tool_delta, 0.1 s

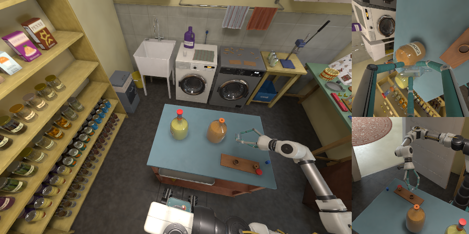R 430 808 406, -38 72 59, -36 47 -80, 44, tips 0 -26 199, 23 12 199, -27 17 200. Base. Camera 1069, -1 81 58, 100 1 0

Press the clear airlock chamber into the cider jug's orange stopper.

R469472500512481490481t500510498i487495497m516490496 B500500500
